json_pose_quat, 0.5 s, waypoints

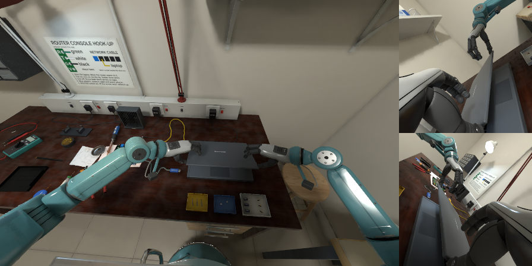R 465 -199 866, 20 36 -91, 42 81 41, 53, tips 14 11 124, 21 79 125, 4 79 125. L 466 56 864, 20 -36 -91, -42 81 -41, 53, tips 15 -11 124, 21 -79 125, 4 -79 125. Base. Head 3 47. Camera 155 5 1344, 68 4 -73, 6 -100 0
{"right": {"position": [0.465, -0.199, 0.866], "rotation": [0.054, 0.234, 0.950, 0.201], "gripper": 0.053, "thumb": [0.014, 0.011, 0.124], "index": [0.021, 0.079, 0.125], "middle": [0.004, 0.079, 0.125]}, "left": {"position": [0.466, 0.056, 0.864], "rotation": [0.055, -0.233, 0.949, -0.204], "gripper": 0.053, "thumb": [0.015, -0.011, 0.124], "index": [0.021, -0.079, 0.125], "middle": [0.004, -0.079, 0.125]}, "base": [0.000, 0.000, 0.000], "head": [0.060, 0.815]}

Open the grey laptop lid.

{"right": {"position": [0.459, -0.227, 0.857], "rotation": [0.052, 0.236, 0.948, 0.208], "gripper": 0.031, "thumb": [0.021, 0.032, 0.122], "index": [0.021, 0.080, 0.126]}, "left": {"position": [0.461, 0.085, 0.857], "rotation": [0.054, -0.234, 0.947, -0.212], "gripper": 0.036, "thumb": [0.018, -0.025, 0.123]}, "head": [0.058, 0.815]}
